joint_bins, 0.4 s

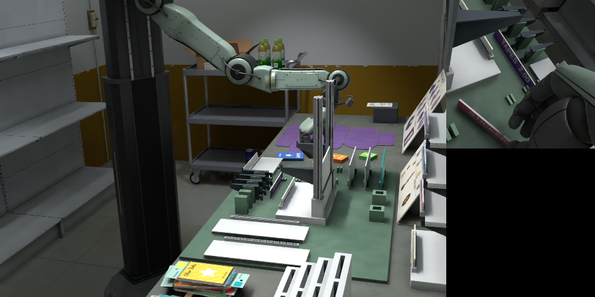R joints -37 46 45 -14 -113 150, 599 313 95, 11 16 -98, -43 -88 -19, 15, tips 19 39 148, 30 73 150, 8 73 150, -13 49 80. Torso joints 717. Base. Camera 1916 -996 705, -79 54 -30, 58 81 -5

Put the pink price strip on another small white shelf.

128 125 122 140 133 149 33 128 128 128 128 128 128 128 128 128 128 128 128 128 128 128 128
